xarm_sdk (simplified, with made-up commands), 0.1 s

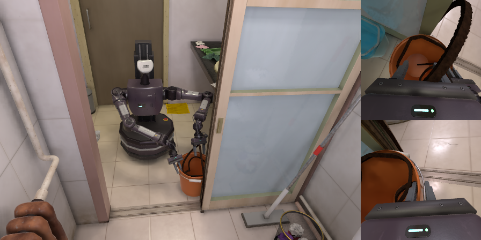R 601 235 241, 65 28 -70, 27 -95 -14, 20. L 549 393 364, 49 5 -87, 31 -94 12, 65. Camera 1818 22 1556, -82 13 -56, 13 99 4
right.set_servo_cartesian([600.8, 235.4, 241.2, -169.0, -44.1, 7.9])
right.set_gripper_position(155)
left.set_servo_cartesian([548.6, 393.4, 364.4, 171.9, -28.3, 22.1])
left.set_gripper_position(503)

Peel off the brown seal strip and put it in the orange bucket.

right.set_servo_cartesian([600.6, 235.5, 241.9, -168.8, -44.3, 7.8])
right.set_gripper_position(113)
left.set_servo_cartesian([550.8, 391.3, 390.4, 180.5, -29.8, 14.8])
left.set_gripper_position(526)
